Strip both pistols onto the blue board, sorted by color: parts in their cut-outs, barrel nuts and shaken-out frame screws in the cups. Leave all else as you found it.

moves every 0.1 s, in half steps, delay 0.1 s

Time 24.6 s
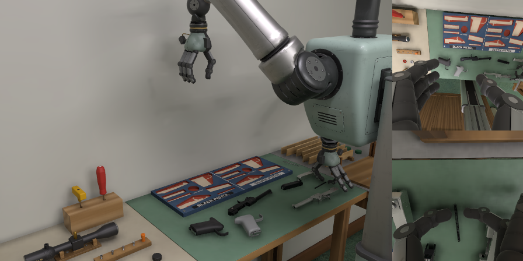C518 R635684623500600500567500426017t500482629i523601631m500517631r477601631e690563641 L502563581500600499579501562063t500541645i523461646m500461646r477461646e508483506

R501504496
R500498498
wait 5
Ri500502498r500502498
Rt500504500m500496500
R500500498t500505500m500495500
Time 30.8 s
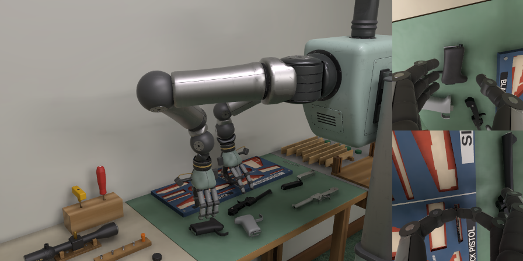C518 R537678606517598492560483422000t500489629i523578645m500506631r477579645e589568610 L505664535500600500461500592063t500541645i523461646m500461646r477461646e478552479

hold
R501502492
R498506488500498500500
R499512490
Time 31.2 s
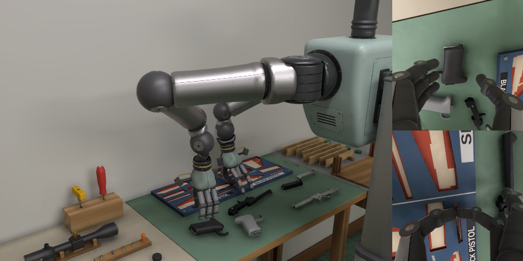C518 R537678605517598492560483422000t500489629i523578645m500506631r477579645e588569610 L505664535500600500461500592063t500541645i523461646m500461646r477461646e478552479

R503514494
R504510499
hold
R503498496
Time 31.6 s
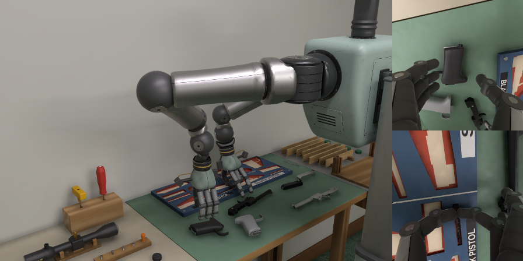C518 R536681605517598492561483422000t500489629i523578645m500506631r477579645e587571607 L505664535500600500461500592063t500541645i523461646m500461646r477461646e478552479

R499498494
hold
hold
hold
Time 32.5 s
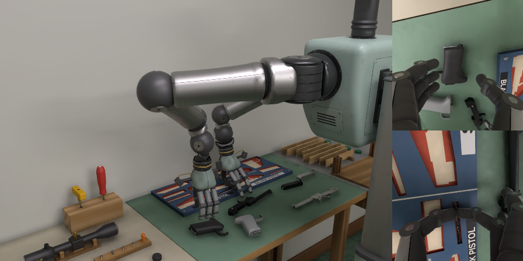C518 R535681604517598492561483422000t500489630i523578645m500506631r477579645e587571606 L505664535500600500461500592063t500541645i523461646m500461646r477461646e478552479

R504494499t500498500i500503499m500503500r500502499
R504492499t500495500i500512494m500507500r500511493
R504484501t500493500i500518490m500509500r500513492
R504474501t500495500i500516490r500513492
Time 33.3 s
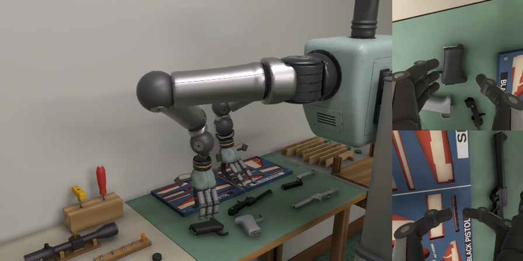C518 R535673604517598492561483422015t500483629i523599632m500515631r477598633e588565610 L505664535500600500461500592063t500541645i523461646m500461646r477461646e478552479

R504488499
Ri500501499r500502498
Rt500501500
hold
R504496501
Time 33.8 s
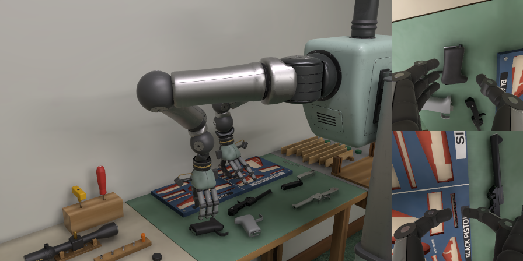C518 R535670604517598492561483422015t500483629i523602629m500516631r477601631e588564611 L505664535500600500461500592063t500541645i523461646m500461646r477461646e478552479

R504484501
R504470499
R504464499e499472506
R504466501e497468504
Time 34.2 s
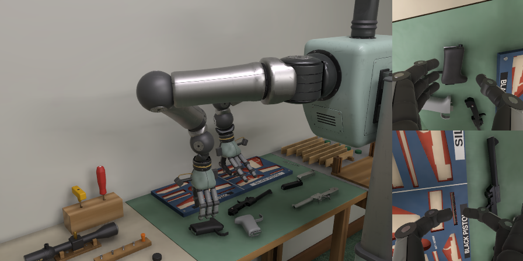C518 R535666604517598492561483422015t500483629i523602629m500516631r477601631e589562613 L505664535500600500461500592063t500541645i523461646m500461646r477461646e478552479

R504478501e496480499
Re497494496
hold
hold
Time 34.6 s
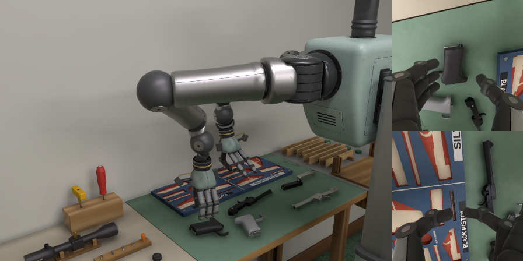C518 R536662604517598492561483422015t500483629i523602629m500516631r477601631e589557614 L505664535500600500461500592063t500541645i523461646m500461646r477461646e478552479

hold
Rt500508504i500493506m500496503r500491507
Rt500525509i500461523m500496515r500464521
Rt500542507i500429528m500494522r500437526
Rt500551496i500419521m500497520r500432518
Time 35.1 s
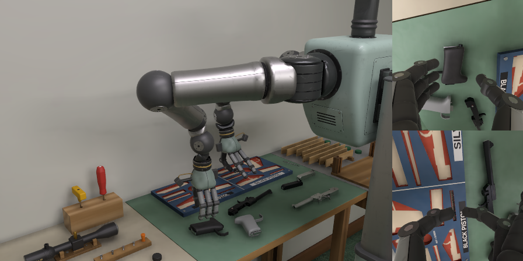C518 R536662604517598492561483422008t500489634i523595636m500514636r477590639e589557614 L505664535500600500461500592063t500541645i523461646m500461646r477461646e478552479

Rt500541490i500440508m500495510r500446507
Ri500467500r500464500
Rt500515490i500486498m500490500r500486499
Rt500509493i500489496m500480496r500491496
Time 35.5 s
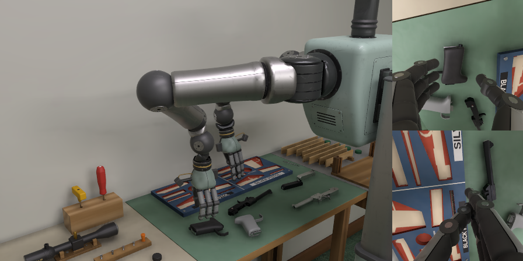C518 R536662604517598492561483422000t500521643i523518657m500531658r477522657e589557614 L505664535500600500461500592063t500541645i523461646m500461646r477461646e478552479

Rt500498498i500489485m500474484r500491485
Rt500487500i500493467m500477465r500492466
Rt500479501i500503458m500482455r500497457
Rt500480502i500509467m500487463r500505466
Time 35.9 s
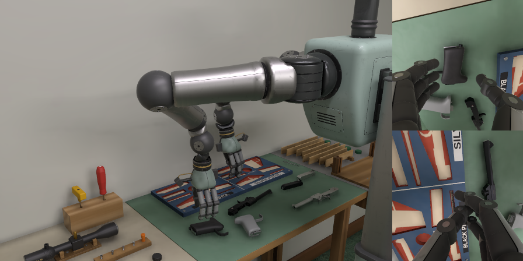C518 R536662604517598492560483422000t500518642i523502642m500527651r477505643e589557614 L505664535500600500461500592063t500541645i523461646m500461646r477461646e478552479

Rt500481505m500485471r500506485
Rt500491501m500499490r500505497
Rt500496500i500503498m500501496r500504497
Rm500500496
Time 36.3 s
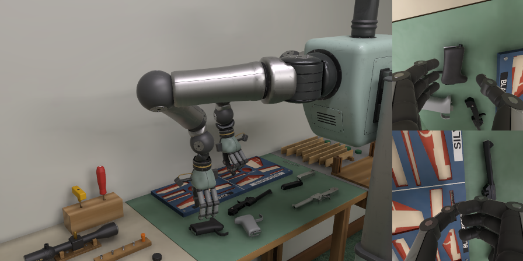C518 R536662604517598492561483422000t500500645i523510610m500513613r477508611e589557614 L505664535500600500461500592063t500541645i523461646m500461646r477461646e478552479

Rt500499501i500501499m500498496 L502504498
Rt500500501 L501510496
Rt500501501 L499520494
Rm500499499 L499528492
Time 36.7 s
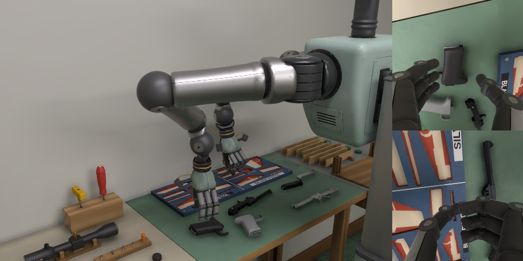C518 R536662604517598492560483422000t500498644i523511608m500513609r477511608e589557614 L505665535500600500461500592063t500541645i523461646m500461646r477461646e478553479

L499524492
Rt500501500m500499499 L501514494
hold
L502500500
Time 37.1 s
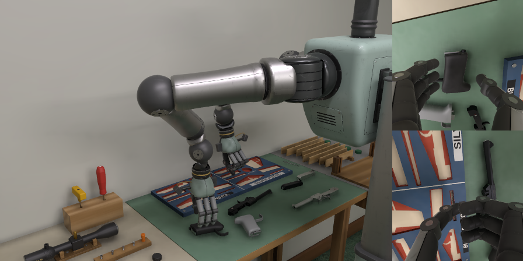C518 R536662604517598492560483422000t500499645i523511608m500512609r477511608e589557614 L504670534500600500461500592063t500541645i523461646m500461646r477461646e478555479

hold
hold
L503500496
L503506492
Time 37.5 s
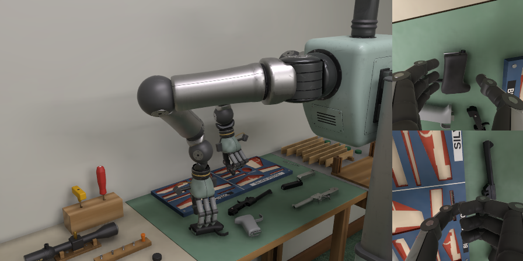C518 R536662604517598492560483422000t500500645i523511608m500511608r477511608e589557614 L504671534500600500461500592063t500541645i523461646m500461646r477461646e478555479

L505514491
L505522493
L503528496
L502530498
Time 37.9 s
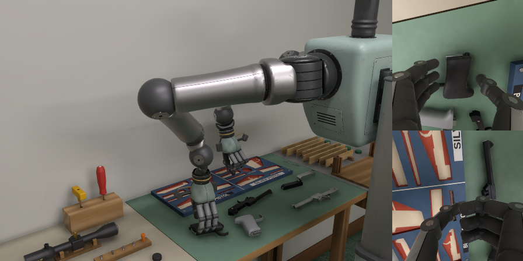C518 R536662604517598492560483422000t500500645i523511608m500511608r477511608e589557614 L505674532500600500461500592063t500541645i523461646m500461646r477461646e479557479

L502522500
L502512498
hold
hold
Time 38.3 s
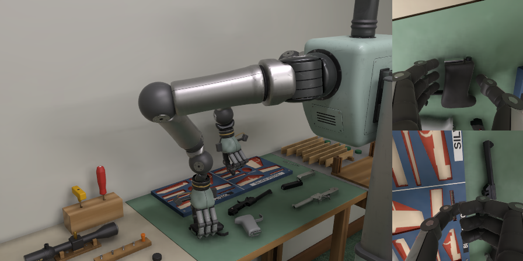C518 R536662604517598492561483422000t500500645i523511608m500511608r477511608e589557614 L504679532500600500461500592063t500541645i523461646m500461646r477461646e479559480

hold
Lt500496500i500503500m500503500r500503500
Lt500493500i500507500m500507500r500507500
Lt500490500i500510500m500510500r500510500
Lt500488500i500512500m500512500r500512500
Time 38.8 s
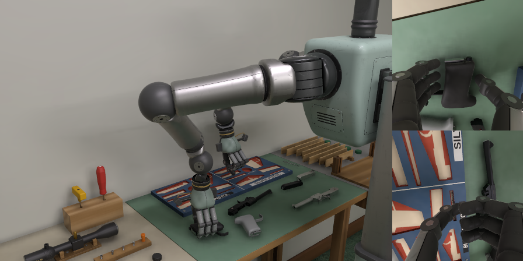C518 R536662604517598492560483422000t500500645i523511608m500511608r477511608e589557614 L504679532500600500461500592055t500538645i523464647m500464647r477464647e479559480

Lt500491500i500507500m500507500r500507500
Lt500493498i500502499m500502499r500503499
Lt500482495i500505498m500507498r500508498
Lt500472489i500511496m500512496r500514496
L504494501t500473490i500513497m500514497
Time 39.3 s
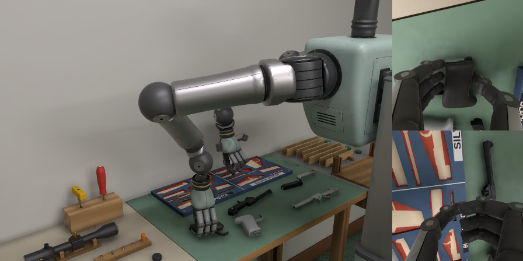C518 R536662604517598492560483422000t500500645i523511608m500511608r477511608e589557614 L504679532500600500461500592044t500532645i523470646m500470646r477469647e479559480

L504484499t500472490i500516497m500517496r500518496
L504466499500502502500
L506446501
L522440499500518502500
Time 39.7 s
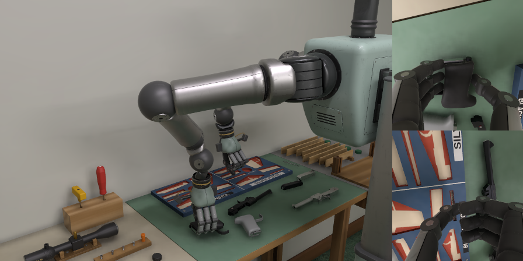C518 R536662604517598492561483422000t500500645i523511608m500511608r477511608e589557614 L504676532500600500462500592042t500530644i523471646m500470646r477469647e479558479

L547448498501546506500e498478514
L567470497499568510500
L577494496496578512500e497526552
L567520497497566510500
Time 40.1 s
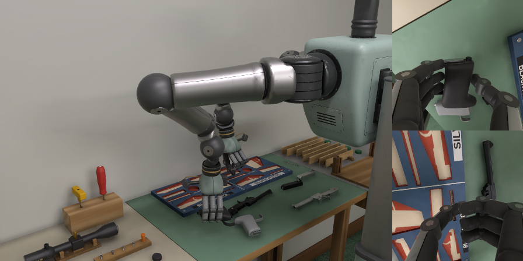C518 R536662604517598492560483422000t500500645i523511608m500511608r477511608e589557614 L513666531496600501491499600042t500530644i523471646m500470646r477469647e478554482

L541544497499538506500
L518546498500516502500
L506534499
L502516500
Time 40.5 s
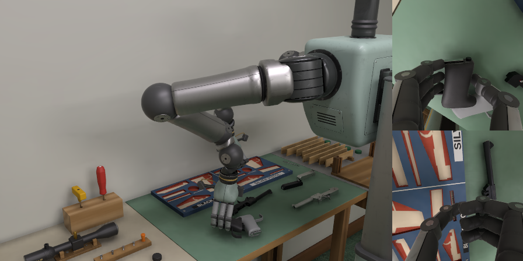C518 R536662604517598492560483422000t500500645i523511608m500511608r477511608e589557614 L522673531491600502524500597042t500530644i523471646m500470646r477469647e479563490

L504504499
hold
hold
L502498500
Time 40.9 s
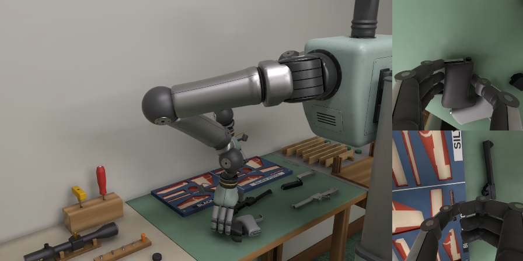C518 R536662604517598492561483422000t500500645i523511608m500511608r477511608e589557614 L522676531491600502525500597042t500530644i523471646m500470646r477469647e479564490

L500498500501500494500
L498500500502500484500
L496500499502498472500
L492502501502498456500
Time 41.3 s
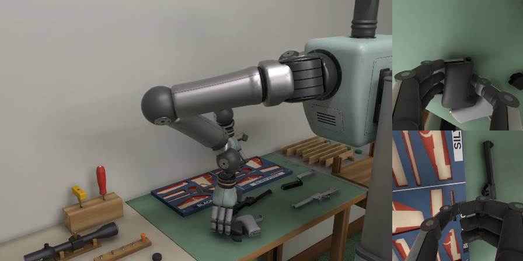C518 R536662604517598492561483422000t500500645i523511608m500511608r477511608e589557614 L522677531497600502525499597042t500530644i523471646m500470646r477469647e479563486

L488498500506496452500
L490490499513494459500
L492484499517492466500
L492482499516492472500
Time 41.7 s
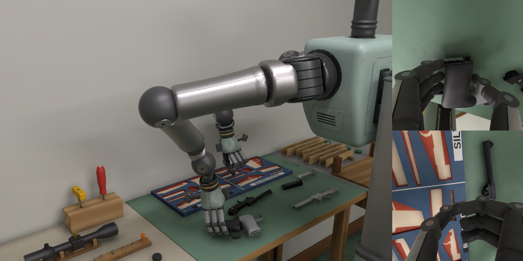C518 R536662604517598492560483422000t500500645i523511608m500511608r477511608e589557614 L520677531525597505520490597042t500530644i523471647m500470646r477469647e480560472

L492482497514494474500
L494482497514494474500
L492482497513492476500
L492484497513492476500
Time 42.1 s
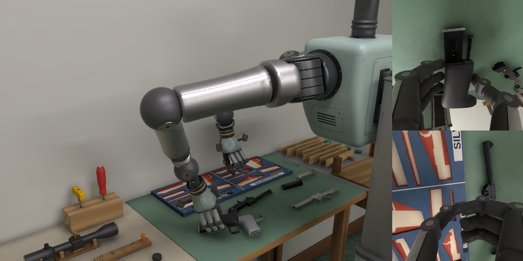C518 R536662604517598492561483422000t500500645i523511608m500511608r477511608e589557614 L519673531546587519510474596042t500530644i523471647m500470646r477469647e482559462

L494486497511494479500
L498490498506498485500
L504494499
L510498499500500502500
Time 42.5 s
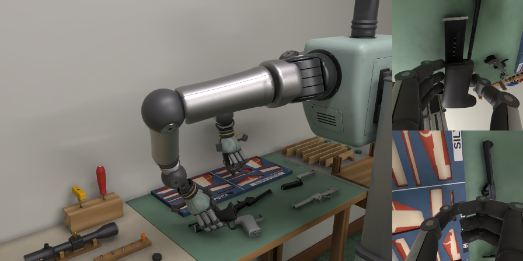C518 R536662604517598492560483422000t500500645i523511608m500511608r477511608e589557614 L517670531558577527501466594042t500530644i523471647m500470646r477469647e484559459

L518500498497502510500
L527500495496504518500
L533500496493506521500
L533500496493506521500
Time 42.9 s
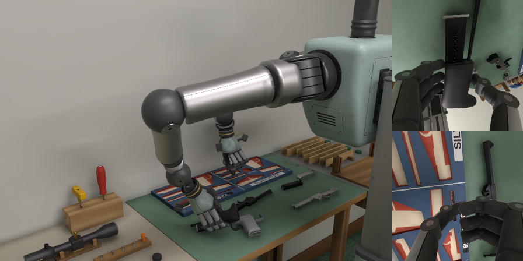C518 R536662604517598492560483422000t500500645i523511608m500511608r477511608e589557614 L520670530554581525505467594042t500530644i523471647m500470646r477469647e484558458

L527500497494504517500e494496513
L518500498497502510500
L510498499499500506500
L506498497500500502500
